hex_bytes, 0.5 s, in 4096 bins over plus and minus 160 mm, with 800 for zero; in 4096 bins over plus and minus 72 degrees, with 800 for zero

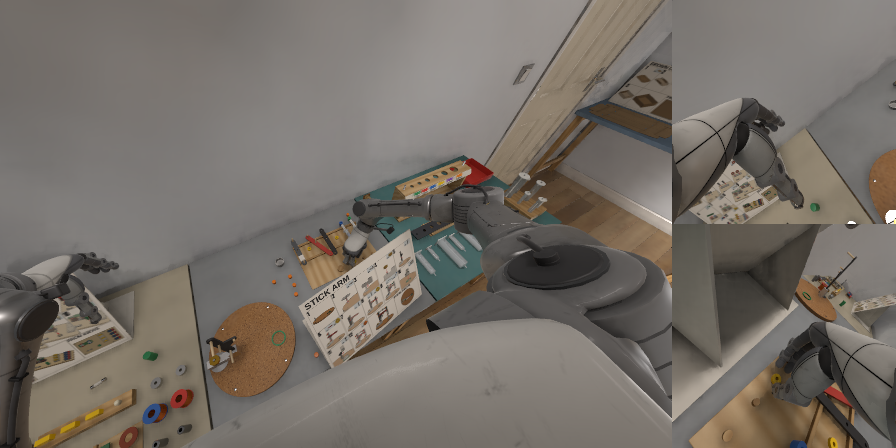R 78 814 450, 0 100 0, -69 0 -73, 24, tips 15 30 134, 26 70 136, 7 70 135, -11 43 71. L -507 476 187, 0 100 0, 40 0 -91, 104, tips 9 10 133, 25 -112 135, 6 -113 135, -11 -113 131. Base. Head -24 52. Camera 851, 0 79 61, 100 0 0

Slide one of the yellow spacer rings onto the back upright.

7FF8038B97F37FF7F7C6C800800800800800800800800800800800800800800800800800800000800800800800800800800800800800800800800800800800800
